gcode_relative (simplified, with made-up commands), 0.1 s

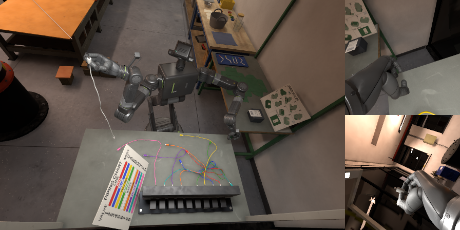R 244 -575 1615, 54 -72 43, -83 -52 18, 2, tips 18 34 106, 18 57 108, 6 45 63, -10 43 55, -23 42 50. L 545 305 964, 31 -20 -93, -25 -96 12, 14, tips 17 -27 106, 17 -68 108, 6 -44 74, -10 -41 66, -21 -39 60. Base. Camera 827 -514 2057, -48 32 -81, 36 92 15

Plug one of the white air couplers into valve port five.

T1 G91 G1 X0.0 Y0.0 Z0.0 A0.0 B0.0 C0.0 S0.0
T2 G91 G1 X0.0 Y0.0 Z0.0 A0.0 B0.0 C0.0 S14.5
